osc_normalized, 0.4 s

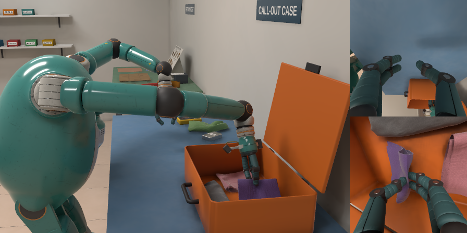R 643 -274 873, 9 -42 -90, 5 91 -42, 0, tips 0 -12 146, 12 5 146, -12 5 146. L 420 251 934, 1 -34 -94, 100 1 1, 30, tips 0 24 146, 12 -23 147, -12 -23 146. Base. Camera 231 -1382 1419, 13 95 -27, 99 -14 -1

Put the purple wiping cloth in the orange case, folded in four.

[0.002, 0.100, -0.075, 0.000, 0.000, 0.000, 1.00, 0.000, 0.000, 0.000, 0.000, 0.000, 0.000, 0.000, 0.000, 0.000, 0.000, 0.000, 0.000, 0.000, 0.000, 0.000, 0.52, 0.000, 0.000, 0.000, 0.000, 0.000, 0.000, 0.000, 0.000, 0.000, 0.000, 0.000, 0.000]
